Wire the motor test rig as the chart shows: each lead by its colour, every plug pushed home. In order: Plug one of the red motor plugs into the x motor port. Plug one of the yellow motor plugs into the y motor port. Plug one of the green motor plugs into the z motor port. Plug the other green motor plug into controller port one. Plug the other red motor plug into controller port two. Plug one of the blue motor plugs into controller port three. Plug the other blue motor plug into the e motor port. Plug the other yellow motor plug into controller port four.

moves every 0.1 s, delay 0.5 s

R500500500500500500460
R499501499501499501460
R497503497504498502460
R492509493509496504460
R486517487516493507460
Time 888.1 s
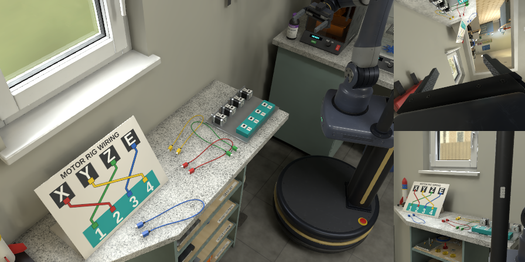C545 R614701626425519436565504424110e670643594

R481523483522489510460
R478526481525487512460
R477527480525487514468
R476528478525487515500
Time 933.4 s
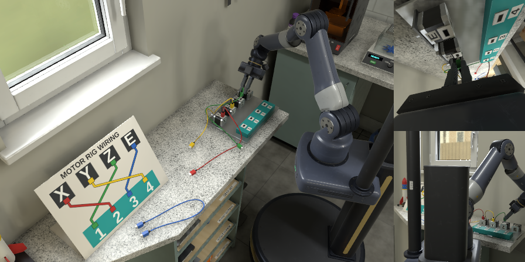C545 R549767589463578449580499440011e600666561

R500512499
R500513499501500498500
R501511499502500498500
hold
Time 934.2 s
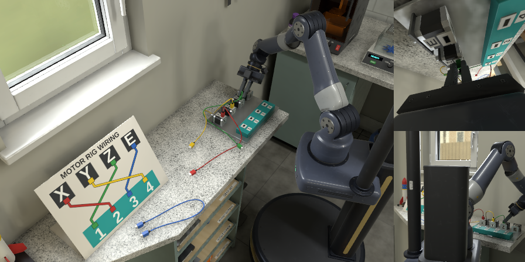C545 R548771588463578450580500440011e599668563

R500496499
R501497500
R501497501
R502495502
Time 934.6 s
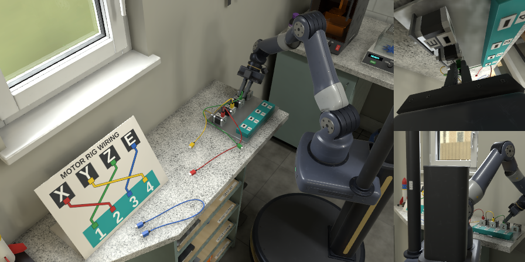C545 R548772588463578450580500440014e599668563

R504491504
R509481511
R513469518
R518459524
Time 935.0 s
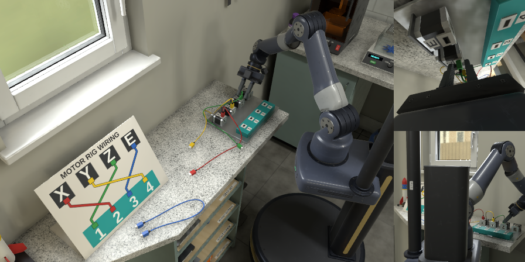C545 R548772588463578450580500440027e599668563

R521453525
R524450515
R524454498
R521462473
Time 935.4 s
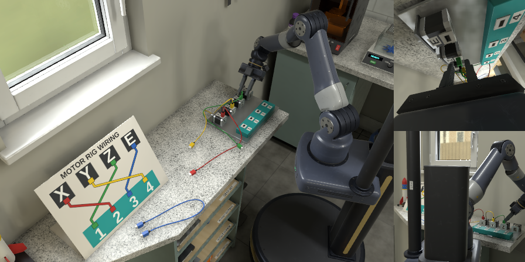C545 R550767591463578450580500440027e601666562

R517473454
R513481449
R511487457
R507493472
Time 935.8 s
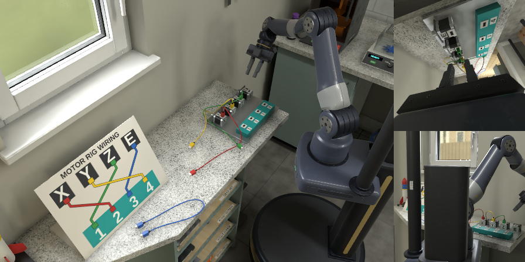C545 R559748600463578450580500440027e608662560

R504496484
hold
R500499498
hold
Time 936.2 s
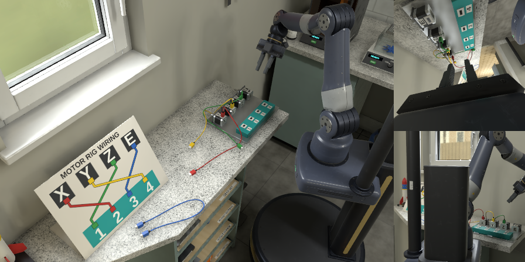C545 R567735584463579451580500440027e615651543

hold
B500501500
B503506500
B507515500
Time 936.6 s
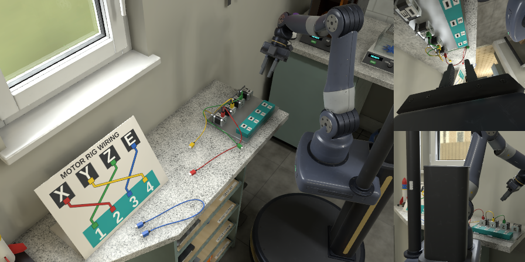C545 R569733576463578450580500440027e618647536

B512526500
B517537500
B521545500
B524552500
B526557500
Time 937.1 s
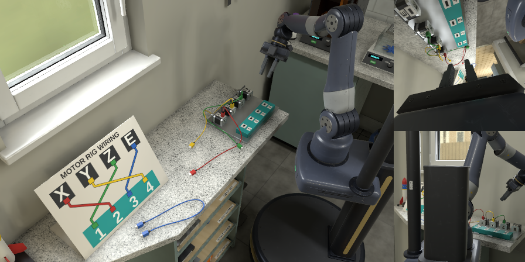C545 R568733576463578450580500440027e617647535

B527557501
B527559501
B526556500
B524552500
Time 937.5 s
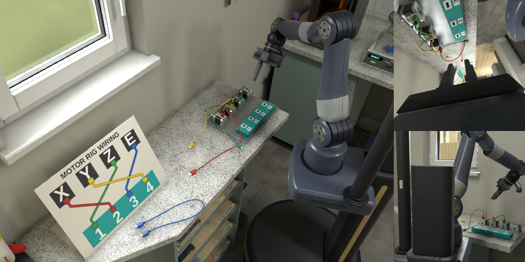C545 R558733562463578450580500440027e607647522

B521545500
B517537500
B512526500
B507515500
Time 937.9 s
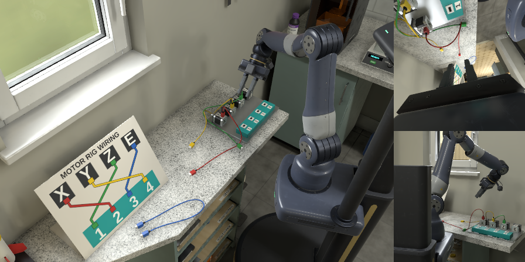C545 R543733544463578450580500440027e590647501

hold
hold
hold
hold
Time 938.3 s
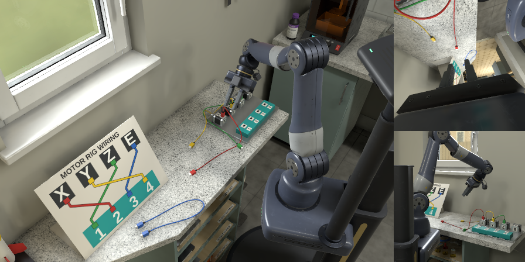C545 R528733525463579450580500440027e577647484

R501501500499502496500
R503502501498504491500
R505504501497508484500
R507505501497511478500
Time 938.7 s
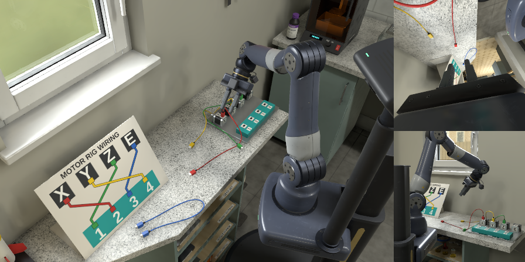C545 R525733521463578450580500440027e574647480

R508506501497513474500
R508506502497514472500
R509506502499514471500
R509506502501514471500
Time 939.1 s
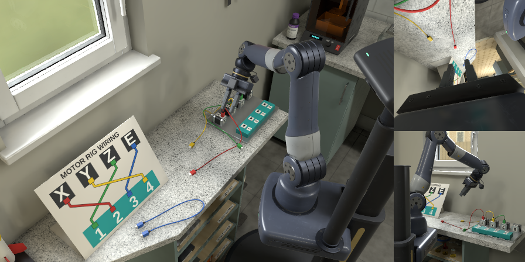C545 R526733521467580450578494438027e574648481

R509507502503515471500
R509506503505515472500
R509506503507514472500
R509507503509514473500
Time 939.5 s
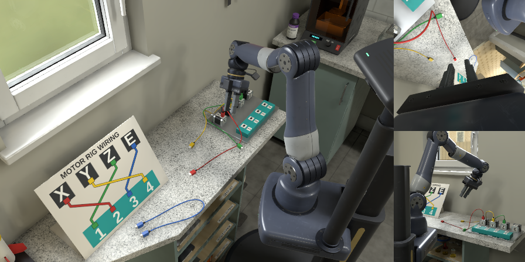C545 R529736521489586450557465426027e570649483

R508509503510514473500
R508512504511514473500
R508518503513514473500
R508525503514514475500
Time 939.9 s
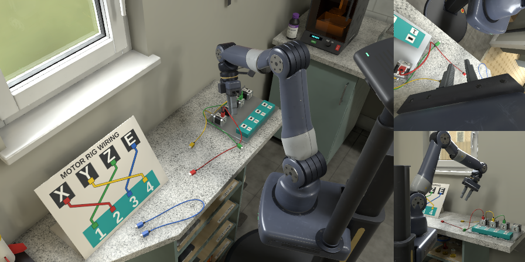C545 R533739523516587453520450416027e564652486

R508538501513514476500
R507549500512512479500
R505547500509508485500
R504538499506505492500
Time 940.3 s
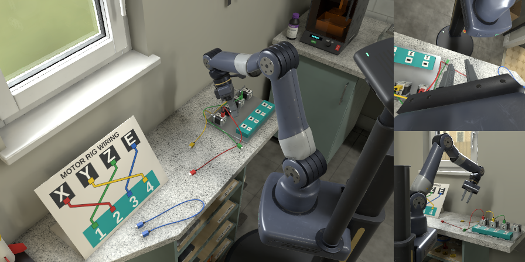C545 R536743524542581459482463409027e557655489

R503524499503502497500
R501511499
R500504500
R500502500
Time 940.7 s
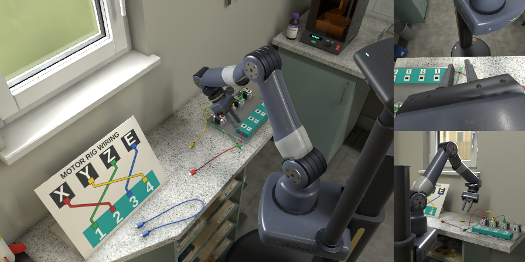C545 R539759525561570463456492411027e546665497

hold
hold
hold
hold
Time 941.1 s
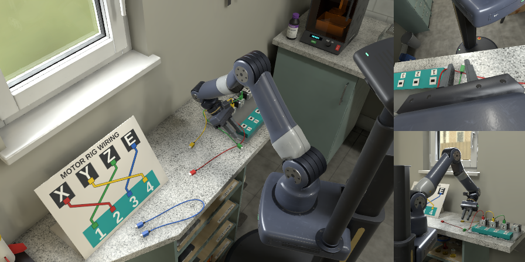C545 R540770525565566464451500413027e541671502

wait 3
R501504499
R502509499500501500500
R504517499500502500500
R505522499500502500500
R505524498500502500500
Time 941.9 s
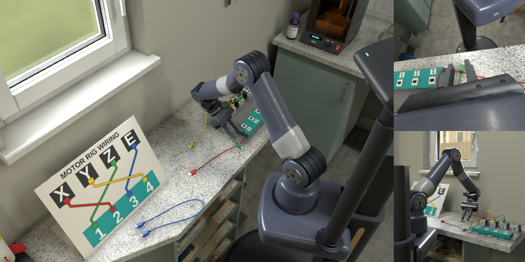C545 R540771525565567464452500413027e541672502

R505522498
R504517498
R503512498
R502507498
